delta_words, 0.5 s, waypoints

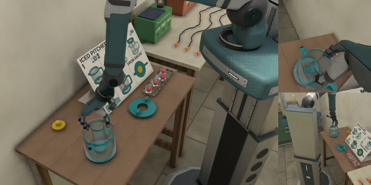R -161 816 747, 18 98 -5, -98 19 4, 64, tips 15 8 124, 22 86 125, 4 86 125. Base. Camera 974, 0 65 76, 100 0 0

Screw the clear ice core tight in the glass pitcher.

R right 3 down 1 near 2 tipaway 26 ccw 48 tipleft 12 close 10t500506500i500495500m500495500 B500500500
